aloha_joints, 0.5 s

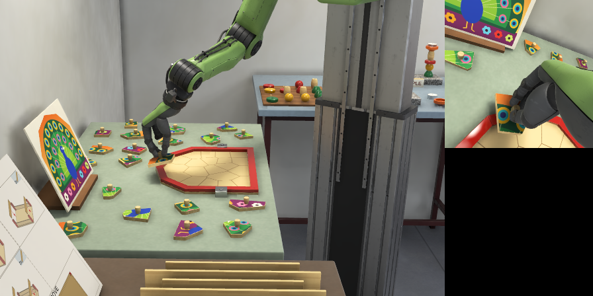R joints -16 28 101 -82 90, 329 -384 859, 0 17 -99, 16 -97 -17, 5, tips 15 37 124, 24 57 126, 6 55 125, -10 42 58. Torso joints 876. Base. Camera 1446 609 1404, -77 -54 -34, -58 81 1
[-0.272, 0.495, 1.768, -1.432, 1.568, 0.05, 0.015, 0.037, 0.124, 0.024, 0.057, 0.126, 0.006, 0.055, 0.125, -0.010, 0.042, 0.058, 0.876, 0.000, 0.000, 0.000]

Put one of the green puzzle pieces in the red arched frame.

[-0.506, 0.555, 1.878, -0.971, 1.163, 0.00, 0.016, 0.043, 0.122, 0.023, 0.052, 0.125, 0.006, 0.053, 0.125, -0.010, 0.042, 0.058, 0.876, 0.000, 0.000, 0.000]
